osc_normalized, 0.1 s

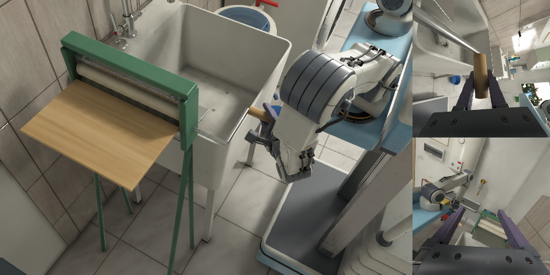R 597 -65 791, -16 98 -7, 93 17 32, 80. L 477 228 419, 56 -75 -35, 0 -42 91, 26. Camera 325 888 1185, 26 -53 -81, -87 -49 3

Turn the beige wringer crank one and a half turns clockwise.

[0.000, -0.002, 0.000, 0.000, 0.000, -0.001, -1.00, -0.001, 0.061, -0.137, 0.078, 0.002, -0.002, 0.43]
